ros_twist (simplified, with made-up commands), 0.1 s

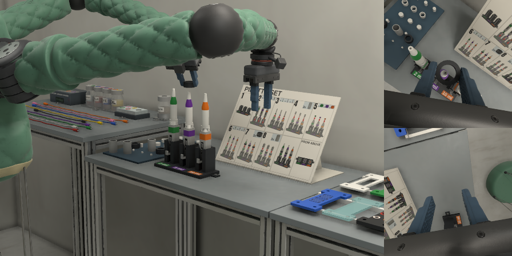R 725 -466 275, 0 0 -100, -100 -7 0, 46. L 753 -106 305, 51 27 -82, 46 -89 0, 37. Camera -619 -1731 591, 64 74 -20, 76 -65 0

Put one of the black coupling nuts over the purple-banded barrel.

right_twist: {linear: {x: 0.001, y: 0.001, z: 0.000}, angular: {x: 0.00, y: 0.00, z: 0.00}}
right_gripper: {position: 0.046}
left_twist: {linear: {x: 0.000, y: 0.003, z: -0.071}, angular: {x: 0.00, y: 0.00, z: 0.00}}
left_gripper: {position: 0.000}
